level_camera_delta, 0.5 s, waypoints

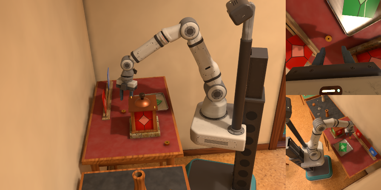R -155 893 1476, -12 99 -6, 92 9 -38, 46. Base. Camera 997, -3 51 86, 100 6 0

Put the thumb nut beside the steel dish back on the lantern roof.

R476552510507484487500 B500500500
